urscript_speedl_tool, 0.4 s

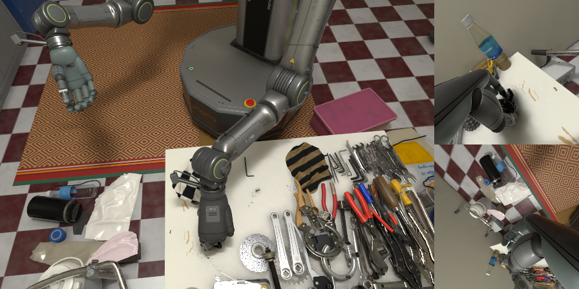R -414 575 491, 35 0 -94, 0 100 0, 18, tips 18 38 148, 25 74 149, 5 73 149, -15 75 145, -33 77 130. L -33 806 192, 1 100 0, -5 0 100, 22, tips 19 -29 147, 18 -85 149, 7 -53 76, -12 -51 67, -26 -50 61. Camera 830, -1 85 52, 100 1 0

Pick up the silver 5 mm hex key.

speedl(in_tool([0.000, 0.000, 0.000, 0.00, 0.00, 0.00]), a=5) # right
rq_move(215) # right
set_thumb([0.000, 0.000, 0.000]) # right
set_index([0.000, 0.000, 0.000]) # right
set_middle([0.000, 0.000, 0.000]) # right
set_ring([0.000, 0.000, 0.000]) # right
set_little([0.000, 0.000, 0.000]) # right
speedl(in_tool([0.000, 0.001, 0.000, 0.01, 0.00, 0.66]), a=5) # left
rq_move(239) # left
set_thumb([0.000, 0.000, 0.000]) # left
set_index([0.000, 0.002, 0.000]) # left
set_middle([0.000, 0.000, 0.000]) # left
set_ring([0.000, 0.000, 0.000]) # left
set_little([0.000, 0.000, 0.000]) # left
